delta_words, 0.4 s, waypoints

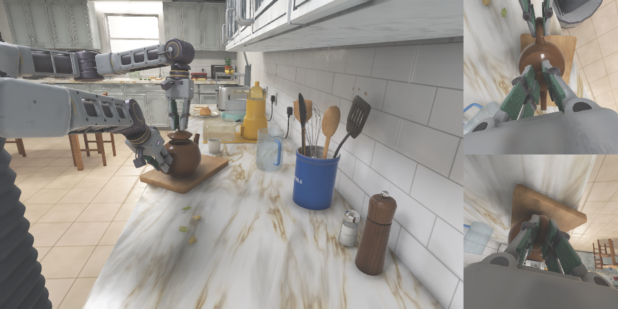R -214 319 802, 21 76 61, -94 -2 34, 17. L -173 219 903, -3 99 -13, -99 -1 16, 16. Camera 421, 0 34 94, 100 -1 0

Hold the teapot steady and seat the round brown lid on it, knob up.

R right 0 tipaway 0 close 17 L left 1 down 5 close 16
